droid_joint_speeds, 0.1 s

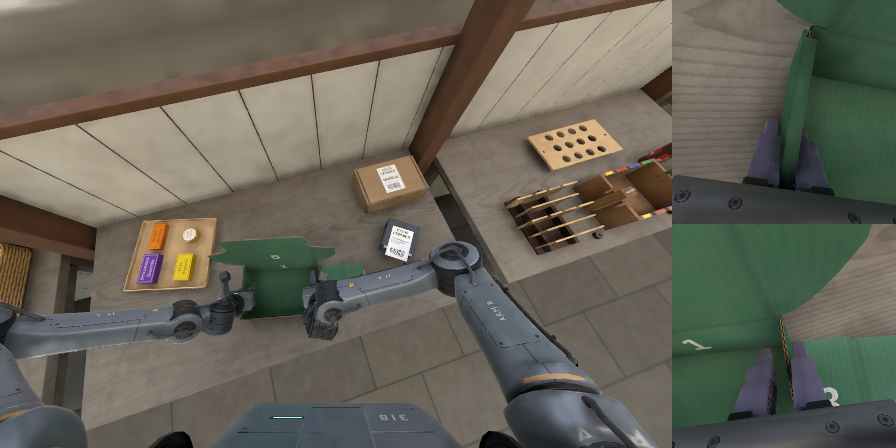R joints 52 7 -110 103 -52 -86 -22, 328 60 80, 68 12 -72, 14 -99 -4, 20. L joints 62 66 -133 122 2 -52 -72, 285 304 29, 40 2 -92, 6 -100 0, 14. Torso joints 773. Base. Head 0 69. Camera 216 0 841, 36 0 -93, 0 -100 0

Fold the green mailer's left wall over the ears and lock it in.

[0.35, 0.67, 0.08, 0.66, 0.29, 0.98, -0.16, 0.82, -0.02, -0.05, 0.01, -0.06, 0.01, 0.02, 0.03, 0.88, 0.017, 0.000, 0.000, 0.00, 0.00, 0.00]
